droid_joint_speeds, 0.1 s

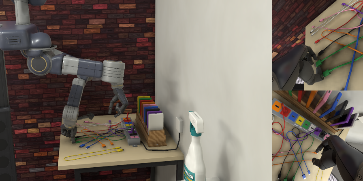R joints 21 82 -99 87 77 -87 85, 432 -60 143, -54 9 -84, 78 -31 -54, 9, tips 15 30 125, 15 64 126, 7 43 74, -10 40 66, -22 39 60. L joints -27 65 -119 76 84 -97 -161, 227 5 -3, 1 9 -100, -7 -99 -9, 13, tips 17 -27 106, 17 -67 108, 7 -43 74, -10 -40 67, -21 -39 60. Torso joints 644. Base. Camera -71 -1752 739, 34 91 -26, 94 -35 -1

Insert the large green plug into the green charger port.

[0.00, 0.00, 0.00, 0.00, 0.00, 0.00, 0.00, 0.90, 0.000, 0.000, 0.000, 0.000, 0.000, 0.000, 0.000, 0.000, 0.000, 0.000, 0.000, 0.000, 0.000, 0.000, 0.000, 0.00, 0.00, 0.00, 0.00, 0.00, 0.00, 0.00, 0.86, 0.000, 0.000, 0.000, 0.000, 0.000, 0.000, 0.000, 0.000, 0.000, 0.000, 0.000, 0.000, 0.000, 0.000, 0.000, 0.000, 0.000, 0.000, 0.00]
